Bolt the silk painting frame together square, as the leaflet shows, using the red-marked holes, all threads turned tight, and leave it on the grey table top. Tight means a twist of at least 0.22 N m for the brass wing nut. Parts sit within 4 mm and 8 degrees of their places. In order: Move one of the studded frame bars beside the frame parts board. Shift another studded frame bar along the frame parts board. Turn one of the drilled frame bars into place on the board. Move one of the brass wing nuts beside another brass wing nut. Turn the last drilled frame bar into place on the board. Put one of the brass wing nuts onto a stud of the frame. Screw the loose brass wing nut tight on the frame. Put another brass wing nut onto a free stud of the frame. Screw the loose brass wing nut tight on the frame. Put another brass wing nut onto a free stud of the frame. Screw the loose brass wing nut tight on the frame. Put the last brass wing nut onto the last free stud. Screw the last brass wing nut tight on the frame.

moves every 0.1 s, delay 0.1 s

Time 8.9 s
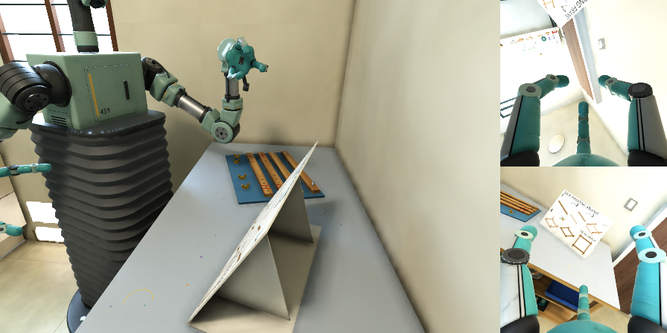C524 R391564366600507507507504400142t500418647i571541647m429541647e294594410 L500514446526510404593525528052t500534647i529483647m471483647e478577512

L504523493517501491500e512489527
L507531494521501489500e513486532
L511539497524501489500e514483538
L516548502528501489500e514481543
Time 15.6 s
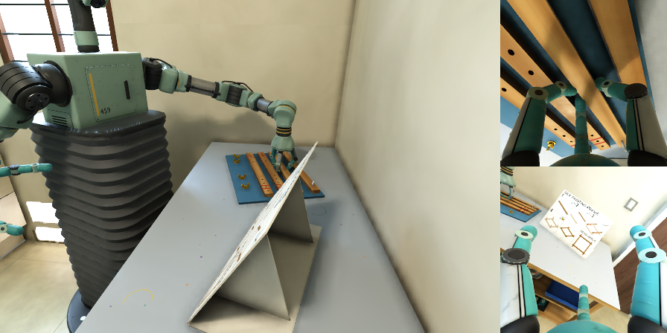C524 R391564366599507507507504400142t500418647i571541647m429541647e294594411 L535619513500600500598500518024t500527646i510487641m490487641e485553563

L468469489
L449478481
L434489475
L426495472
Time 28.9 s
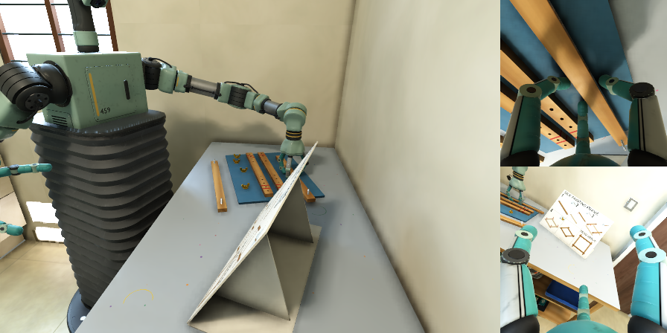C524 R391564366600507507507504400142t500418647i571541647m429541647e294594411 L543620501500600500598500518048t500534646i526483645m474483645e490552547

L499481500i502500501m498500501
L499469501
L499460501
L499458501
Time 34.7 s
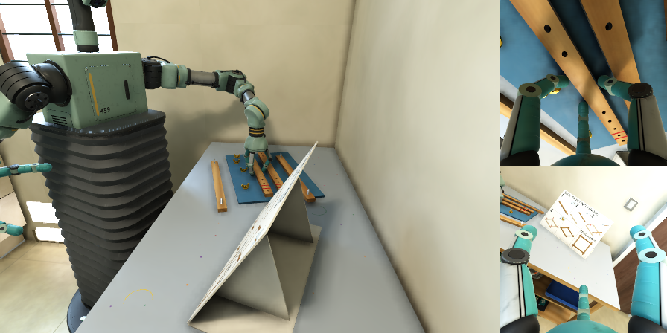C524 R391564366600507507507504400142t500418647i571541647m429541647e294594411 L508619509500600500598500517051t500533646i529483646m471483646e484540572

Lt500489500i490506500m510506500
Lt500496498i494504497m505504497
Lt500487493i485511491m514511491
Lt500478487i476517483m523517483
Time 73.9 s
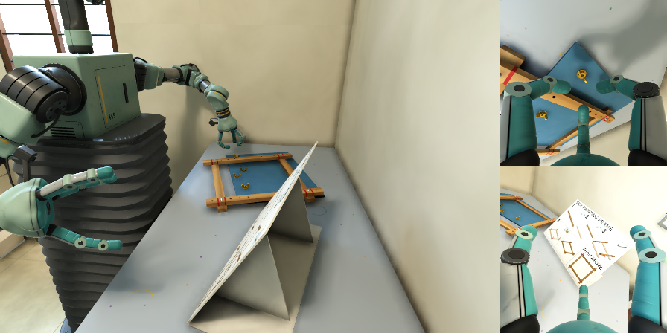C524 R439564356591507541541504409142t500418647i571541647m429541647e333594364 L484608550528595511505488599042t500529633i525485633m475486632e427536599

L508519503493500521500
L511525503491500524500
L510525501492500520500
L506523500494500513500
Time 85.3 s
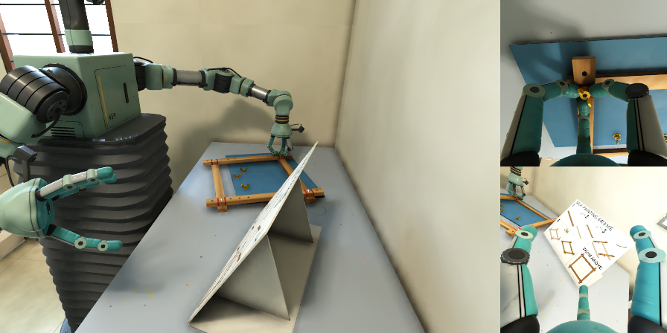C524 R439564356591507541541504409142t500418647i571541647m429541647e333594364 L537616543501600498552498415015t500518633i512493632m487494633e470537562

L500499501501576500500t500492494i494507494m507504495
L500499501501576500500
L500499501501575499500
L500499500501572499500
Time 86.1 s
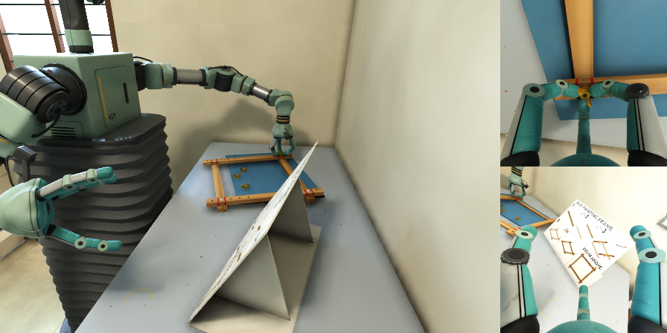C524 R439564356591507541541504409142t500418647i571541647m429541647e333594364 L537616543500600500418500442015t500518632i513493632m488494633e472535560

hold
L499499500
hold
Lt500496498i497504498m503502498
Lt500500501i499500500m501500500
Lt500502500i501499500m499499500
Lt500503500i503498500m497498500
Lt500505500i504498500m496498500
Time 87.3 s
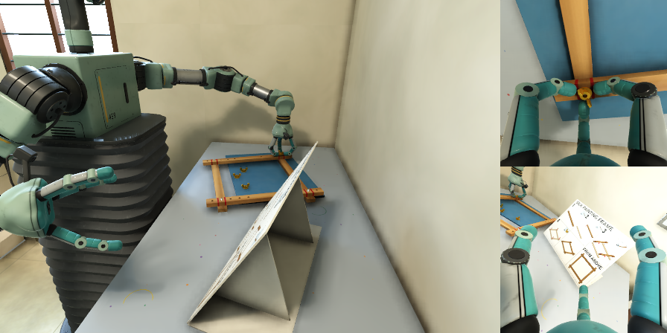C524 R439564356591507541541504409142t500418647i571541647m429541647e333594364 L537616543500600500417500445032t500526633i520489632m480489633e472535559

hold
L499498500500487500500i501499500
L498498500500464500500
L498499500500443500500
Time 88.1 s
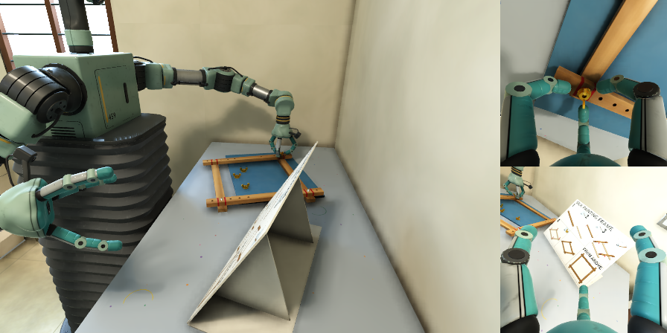C524 R439564356591507541541504409142t500418647i571541647m429541647e333594364 L537616543500600500486500401042t500529633i525485633m475485633e471536560

L498498500500423500500
L498498499500423500500
L498499499500424500500
L498499499500424500500
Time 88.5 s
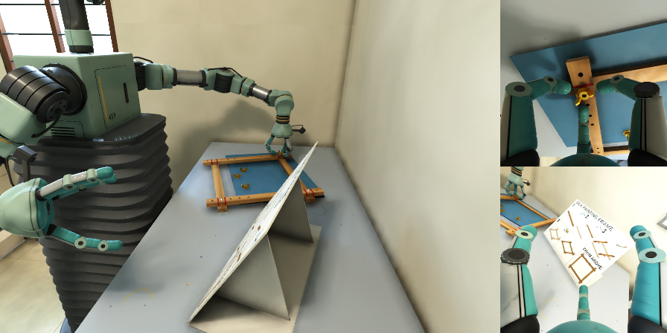C524 R439564356591507541541504409142t500418647i571541647m429541647e333594364 L537616543500600500558500419042t500529633i525485633m475485633e471537560

L498499499500424500500
L499498499501424500500
L499498499501424500500
L500498499500424500500
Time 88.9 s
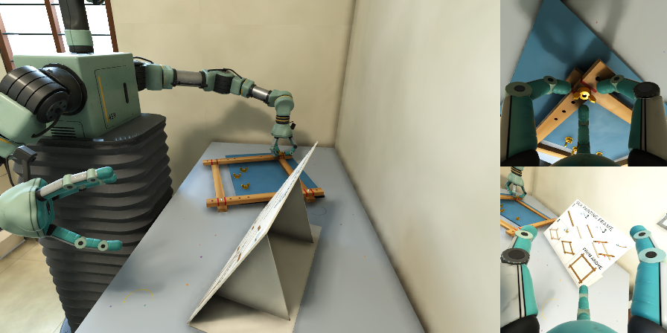C524 R439564356591507541541504409142t500418647i571541647m429541647e333594364 L537616543500600500600500492042t500529633i525485633m475485633e471538561

L499499499500423500500
L500499499500423500500
L500498499500424500500
L500498500500424500500
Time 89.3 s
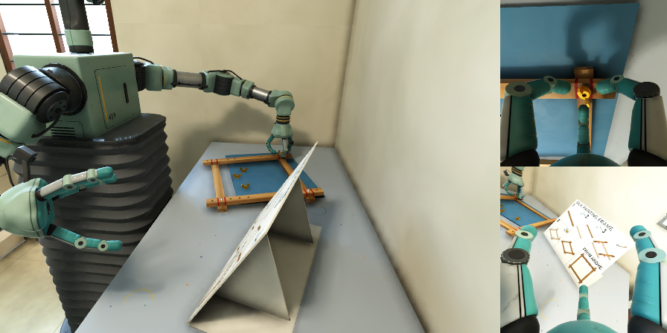C524 R439564356591507541541504409142t500418647i571541647m429541647e333594364 L537616543499600500562500578042t500529633i525485633m475485633e471541560

L499498500500424500500
L500499500500424500500
L499499500500423500500
L500499501500423500500
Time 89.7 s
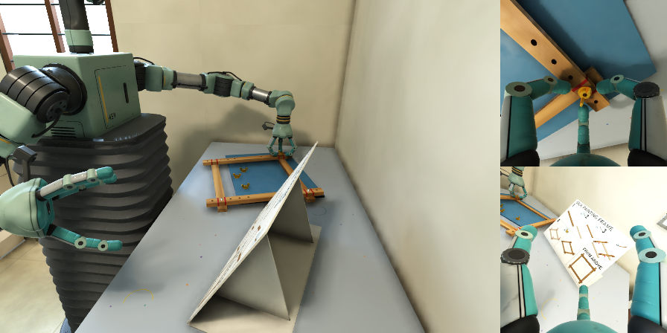C524 R439564356591507541541504409142t500418647i571541647m429541647e333594364 L537615542499600500492500600042t500529633i525485633m475485633e470542560

L499498501500424500500
L499498501500437500500
L499498501500460500500
L499499500
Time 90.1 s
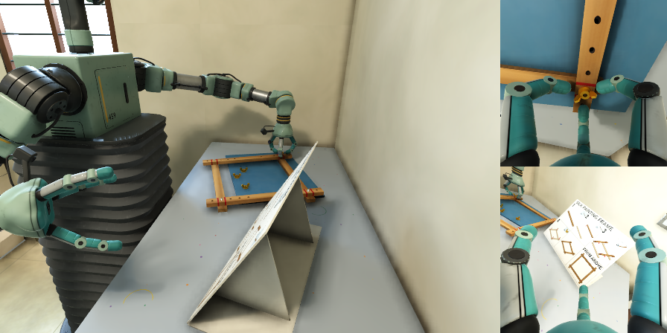C524 R439564356591507541541504409142t500418647i571541647m429541647e333594364 L537615543500600499416500555042t500529633i525485633m475485633e470544560

hold
hold
hold
Lt500495500i496502500m504502500
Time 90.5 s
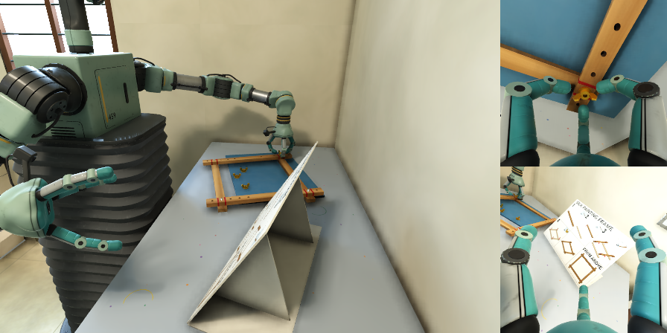C524 R439564356591507541541504409142t500418647i571541647m429541647e333594364 L537615543500600499411500546042t500529633i525485633m475485633e470545560

Lt500494500i496503500m504503500
Li496503500m504503500
Lt500497500i496503500m504503500
Lt500498500i496502500m505502500
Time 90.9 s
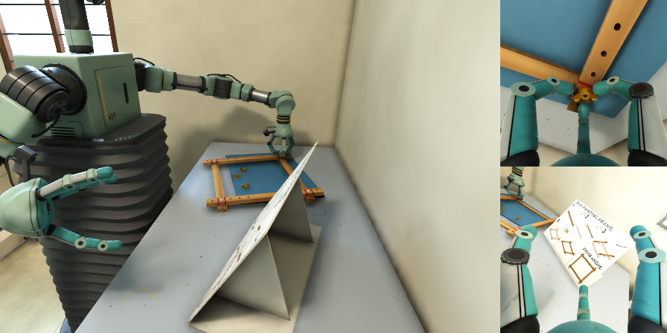C524 R439564356591507541541504409142t500418647i571541647m429541647e333594364 L537616543500600499411500546032t500523633i521488633m479488633e470545560

Lt500497500i496502500m505502500
Lt500497500i496502500m505502500
Lt500496500i496502500m504503500
Lt500496500i496502500m504503500
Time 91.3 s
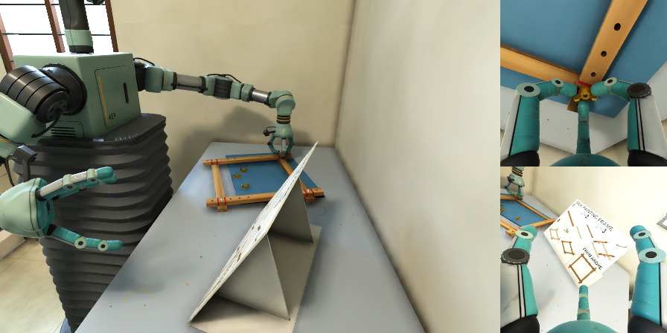C524 R439564356591507541541504409142t500418647i571541647m429541647e333594364 L537615543500600499411500546023t500521633i517490633m484490633e470545560

Lt500501500i496503500m504503500
Li496503500m505503500
Li495503500m501500500
Lt500497499i498501498m503501498
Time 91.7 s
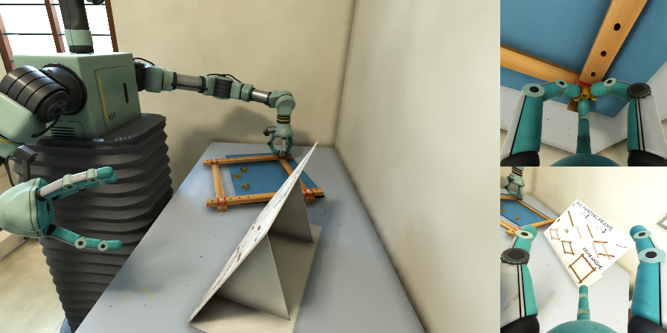C524 R439564356591507541541504409142t500418647i571541647m429541647e333594364 L538615543500600499411500546017t500521633i512494634m487493634e470544560

Lt500494497i495502495m506503495
L498499501500504500500t500493497i494502495m508504495
L498499500500524500500m507504495
L498498500500547500500
L498498500500565500500
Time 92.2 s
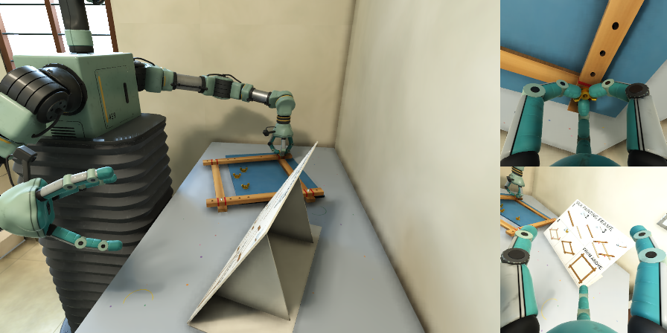C524 R439564356591507541541504409142t500418647i571541647m429541647e333594364 L537616543500600500419500558015t500517632i512494632m487493633e470544560

L498498500500573500500
L498498500500575500500m508504495
L498498500500576500500t500496497i493503495m509505494
L498499501500576500500t500495497i493504495m510505493
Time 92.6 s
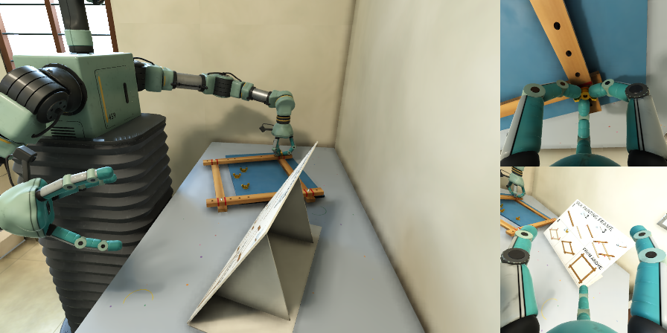C524 R439564356591507541541504409142t500418647i571541647m429541647e333594364 L537616543499600500486500599015t500517632i512494632m486493633e470542560

L498499501500576500500i492504495
L498498501500576500500
L499498501500577500500
L499498501500577500500i492504494
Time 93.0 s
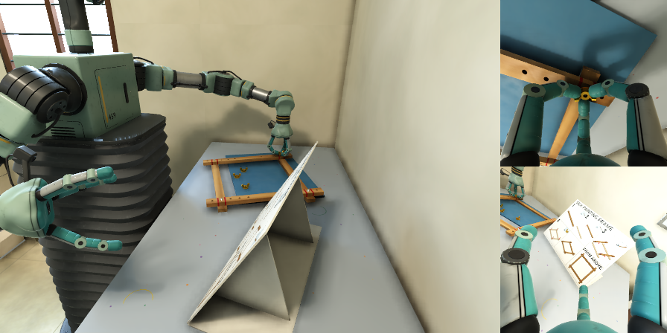C524 R439564356591507541541504409142t500418647i571541647m429541647e333594364 L537616543500600500558500582015t500517632i512494632m486493633e471540560

L499498500500577500500
L499498500500576500500
L498499500500576500500
L499499501500576499500t500495497i494502496
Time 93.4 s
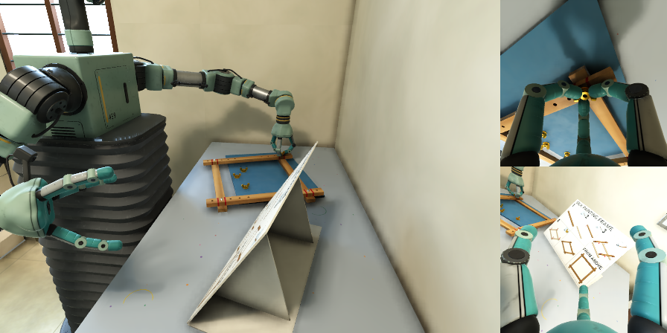C524 R439564356591507541541504409142t500418647i571541647m429541647e333594364 L537616543500600500600500508013t500517632i511495631m487493633e471539560

L499498501500577499500
L499498501500577500500
L499498501500577500500
L500499501500576500500
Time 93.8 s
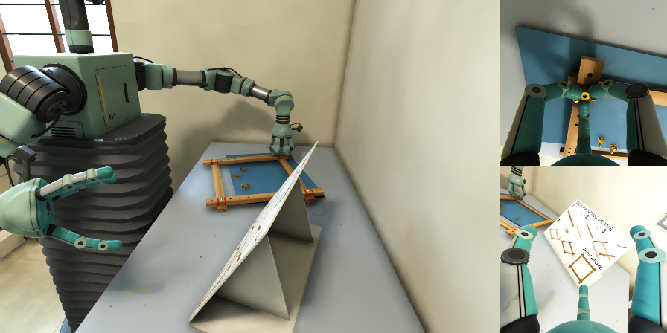C524 R439564356591507541541504409142t500418647i571541647m429541647e333594364 L537616543500600500570500429013t500517632i510495631m486493633e471537560

L500499501500576499500m510506492
L500499501500576499500
L500499501500576499500
L500498500500577500500
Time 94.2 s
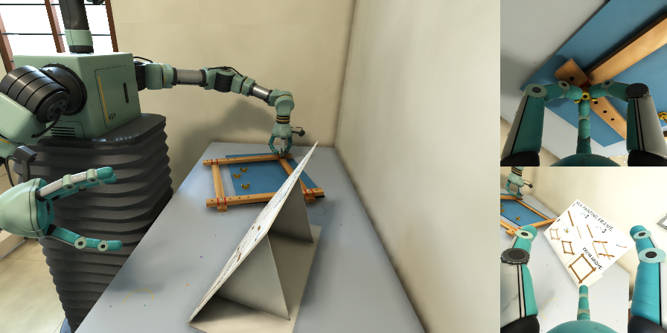C524 R439564356591507541541504409142t500418647i571541647m429541647e333594364 L537616543500600500492500400013t500517632i510495631m486493633e471536560

L499498500500573500500
L499498500500553500500
hold
Lt500497498i498500499m508505495
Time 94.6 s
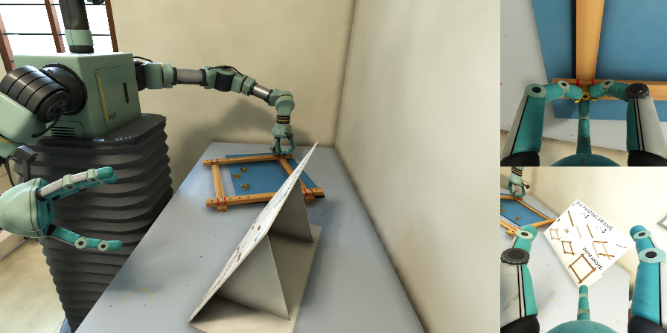C524 R439564356591507541541504409142t500418647i571541647m429541647e333594364 L537616544500600500422500437013t500517632i510495631m486493633e472535559

hold
hold
Li496501497m508504495
Lt500498498i498500498m506503495
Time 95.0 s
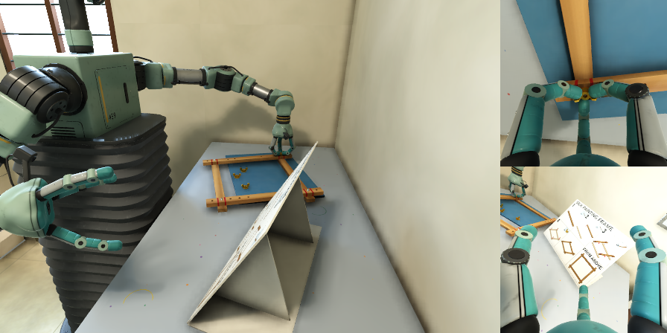C524 R439564356591507541541504409142t500418647i571541647m429541647e333594364 L537616543500600500417500444014t500517632i511495631m486493633e472535559

Lt500504501i504497500m499499498
Lt500510501i512492501m492494499
Lt500512502i514491502m489493500
hold
Lt500504500
hold
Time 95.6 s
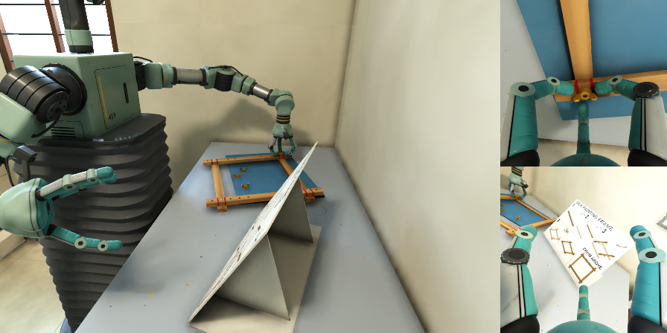C524 R439564356591507541541504409142t500418647i571541647m429541647e333594364 L537615543500600500417500444038t500528633i523487632m477487633e472535559

hold
L499499500500487500500
L498499500500464500500
L498499500500442500500
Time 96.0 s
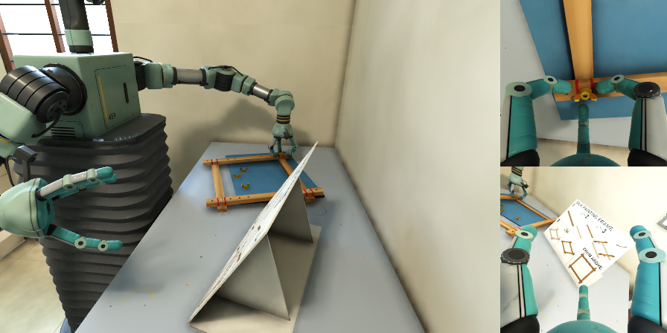C524 R439564356591507541541504409142t500418647i571541647m429541647e333594364 L537616543500600500425500434042t500529633i525486633m475485633e472535559

L498499501500429500500
L498499501500424500500
L498499501500423500500
L498498501500423499500
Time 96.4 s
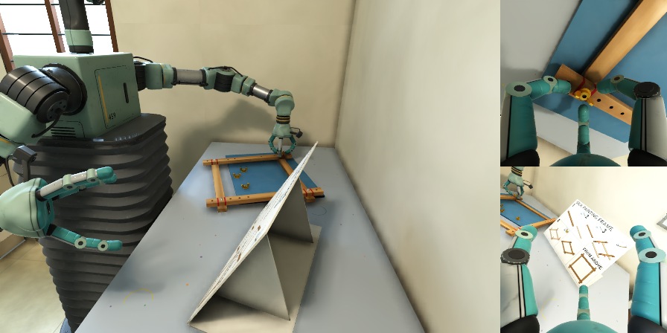C524 R439564356591507541541504409142t500418647i571541647m429541647e333594364 L537616544500600500487500401042t500529633i525485633m475485633e472536560

L498498500500422499500
L498498500500422500500
L498499500500422500500
L498499500500422500500
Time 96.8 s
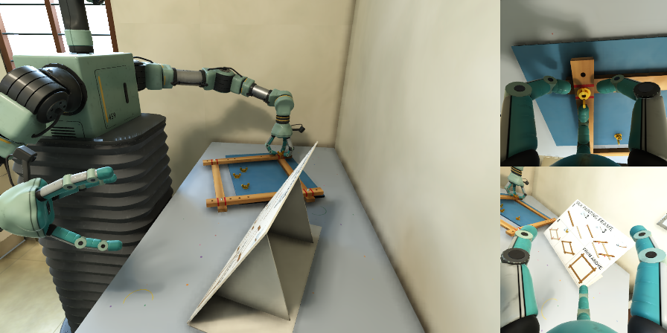C524 R439564356591507541541504409142t500418647i571541647m429541647e333594364 L537616544500600500569500427042t500529633i525485633m475485633e471537560

L498499499500423500500
L498498499500422500500
L498498499500422500500
L499498499500422500500
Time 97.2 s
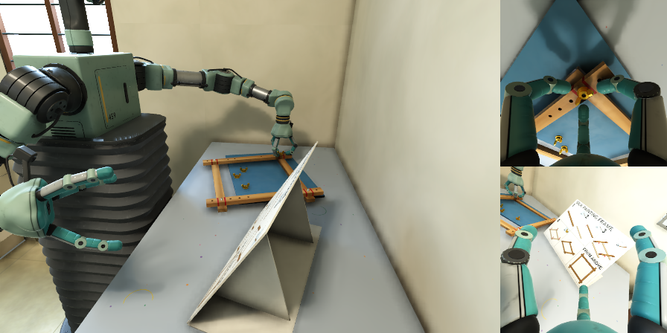C524 R439564356591507541541504409142t500418647i571541647m429541647e333594364 L537616543500600500600500507042t500529633i525485633m475485633e471538561

L499499499500423500500
L499499499500423500500
L500499499500423500500
L500499500500422500500
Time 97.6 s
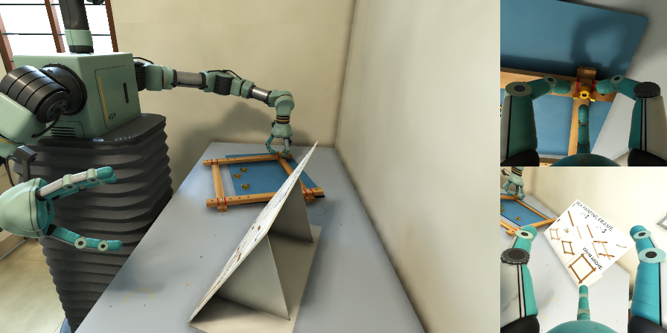C524 R439564356591507541541504409142t500418647i571541647m429541647e333594364 L537616543500600500558500582042t500529633i525485633m475485633e471540561

L500499500500422500500
L500499500500422500500
L500498500500422500500
L499498500500422500500
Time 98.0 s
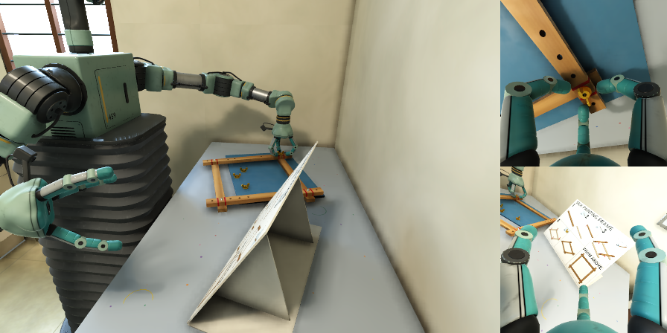C524 R439564356591507541541504409142t500418647i571541647m429541647e333594364 L537616543500600500473500596042t500529633i525485633m475485633e470542560

L499499501500423500500
L499499501500436500500
L499498501500459500500
hold
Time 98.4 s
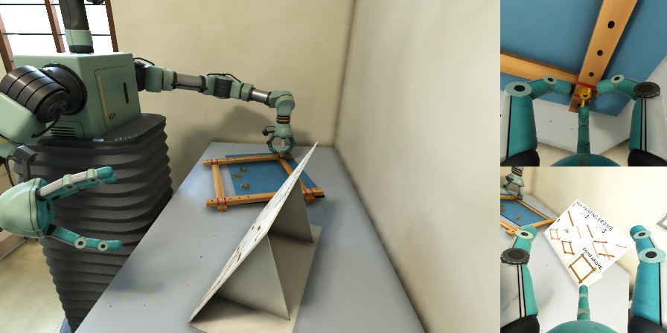C524 R439564356591507541541504409142t500418647i571541647m429541647e333594364 L537616543500600500412500547042t500529633i525485633m475485633e470544560

L499499500
hold
hold
Lt500494500i496502500m504502500
Lt500493500i496503500m505503500
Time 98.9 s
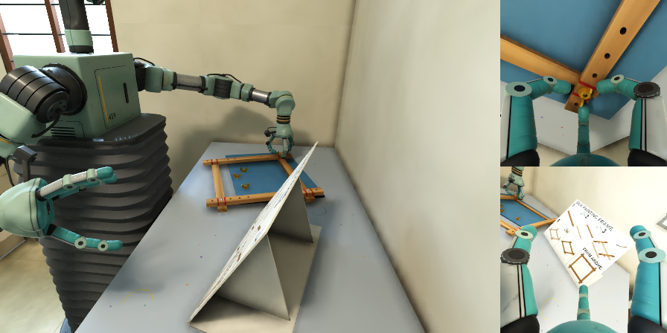C524 R439564356591507541541504409142t500418647i571541647m429541647e333594364 L537616543500600500407500538042t500529633i525485633m475485633e470544560

Li496503500
Lt500497500i496503500m505503500
Lt500497500i495502500m505503500
Li495502500m505503500
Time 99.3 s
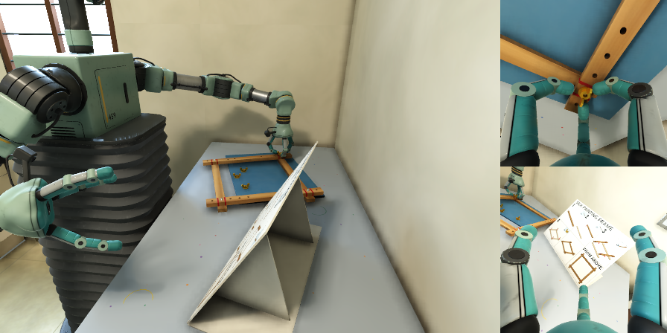C524 R439564356591507541541504409142t500418647i571541647m429541647e333594364 L537616543500600500407500538030t500523633i521488633m480488633e470544560

L499498500t500497500i495502500m505503500
Lt500496500i495503500m501500500
Lt500496500i496503500
Lt500498500i495503500
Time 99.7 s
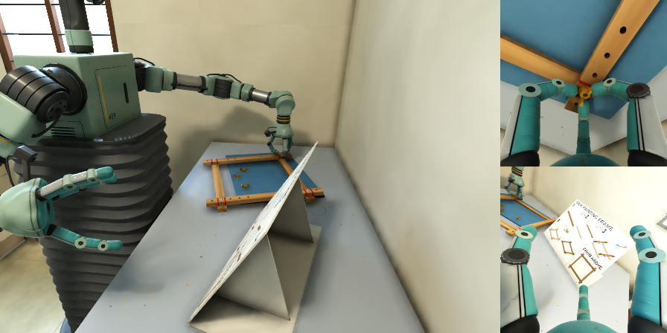C524 R439564356591507541541504409142t500418647i571541647m429541647e333594364 L537616543500600500407500538021t500519633i515491633m484491633e470544560

Lt500501499i495503500
Lt500500499i499500499m501501499
Lt500496498i497502497m505503497
Lt500493496i494504494m508505494
L499498500500504500500i492505494m509505495
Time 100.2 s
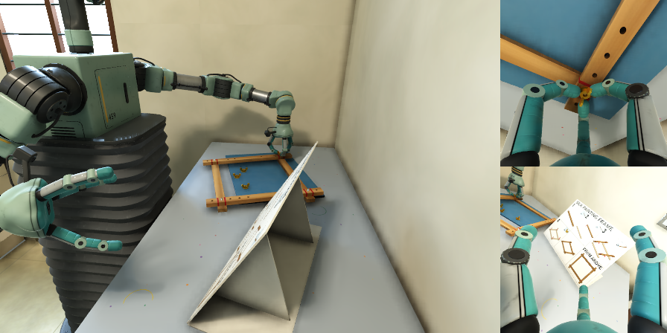C524 R439564356591507541541504409142t500418647i571541647m429541647e333594364 L537616543500600500407500538018t500518633i512493633m484491633e470544560

L499498500500524500500m507504496
L499498499500548500500t500495497i493505495m505501498
L498498499500566500500m504499499
L498498499500574499500
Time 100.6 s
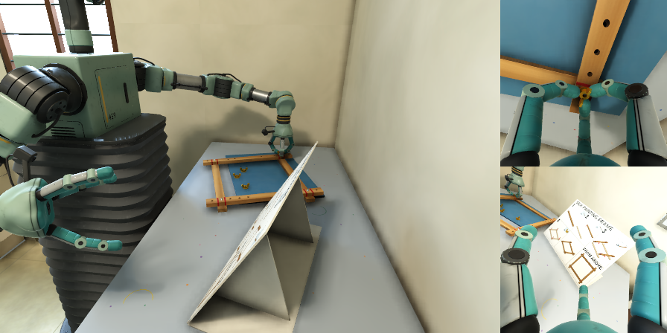C524 R439564356591507541541504409142t500418647i571541647m429541647e333594364 L537616543499600500424500565015t500517632i512492633m486494631e470544560

L498498500500577499500t500495497i492506494m505499498
L498499500500578500500t500494497i491507493m506500498
L498499500500578500500t500493496i491508492m507500497
L498498500500578500500
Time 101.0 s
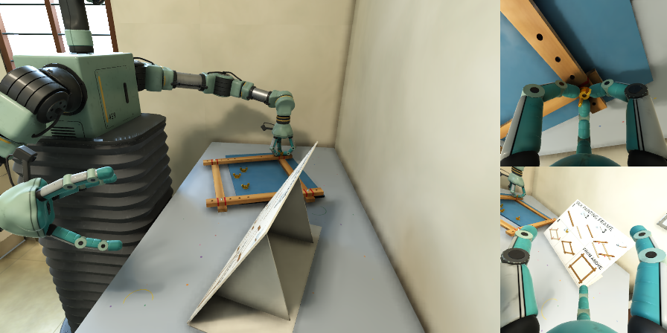C524 R439564356591507541541504409142t500418647i571541647m429541647e333594364 L537616543499600500501500600015t500517632i512492633m486493632e470542560

L498499500500578500500t500494496
L498499500500578500500
L498499501500577500500
L498498501500577499500
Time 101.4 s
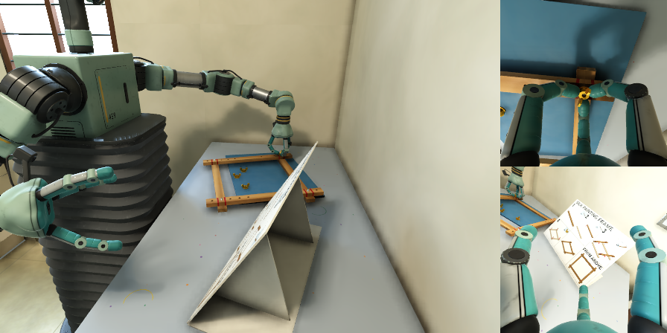C524 R439564356591507541541504409142t500418647i571541647m429541647e333594364 L537616543499600500584501554015t500516632i513492633m487493632e471539560

L498498501500578499500
L499498501500578500500i491509491m506500497
L499499501500578500500
L499498501500578500500
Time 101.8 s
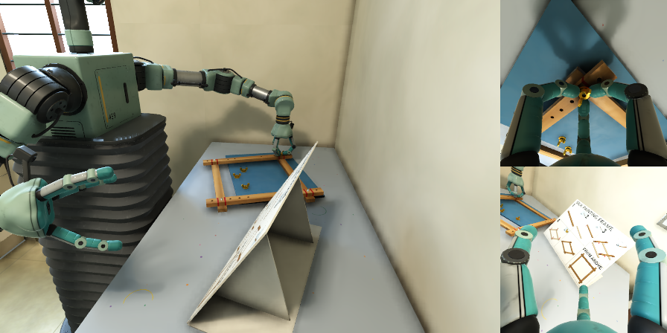C524 R439564356591507541541504409142t500418647i571541647m429541647e333594364 L537616543500600501598500480015t500516632i513492633m487493632e471538560

L499498501499578500500
L500498501499578500500
L500498501500577500500
L500498500500577500500i490510491m504499498
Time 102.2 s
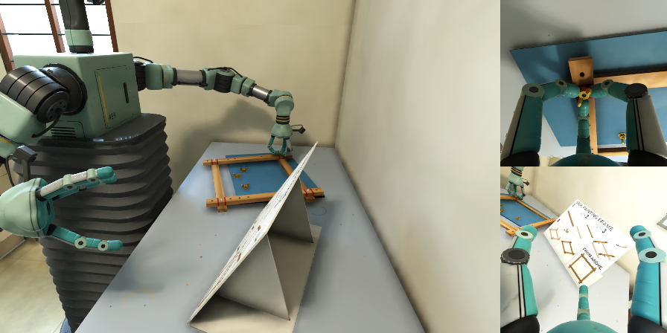C524 R439564356591507541541504409142t500418647i571541647m429541647e333594364 L537616544500600500546500411015t500516632i513493633m488493631e471537560

L500498500500578500500
L500498499500578500500
L500498499499578500500
L499498499500574500500
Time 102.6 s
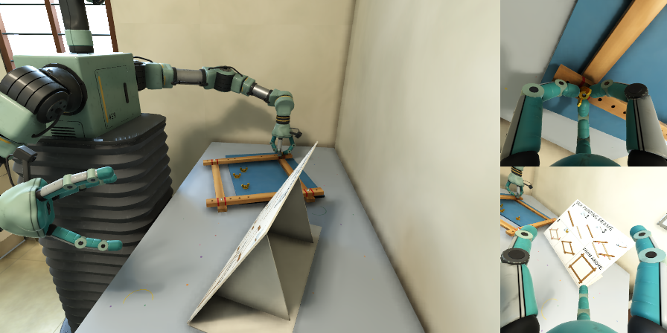C524 R439564356591507541541504409142t500418647i571541647m429541647e333594364 L537616544501600500461500408015t500516632i514493633m488492631e472535560

L499498499500553500500
L499498499500530500500
Lt500495498i491509492m502498500
Lt500496498i492507493m501498500
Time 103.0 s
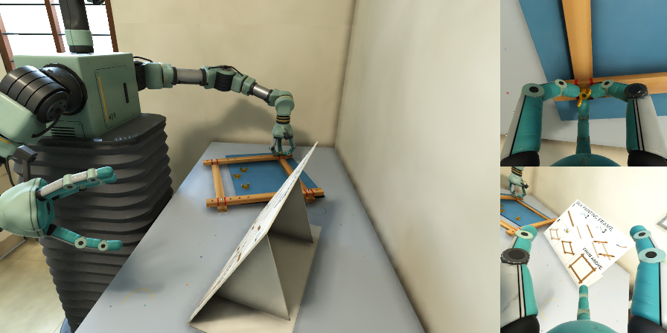C524 R439564356591507541541504409142t500418647i571541647m429541647e333594364 L537616543500600500417500444015t500516632i514493633m488492632e472535559

hold
Li491508493
Lt500498499i495504497m501499500
Lt500500501i500501500m501500500
Lt500502500i501499500m499499500
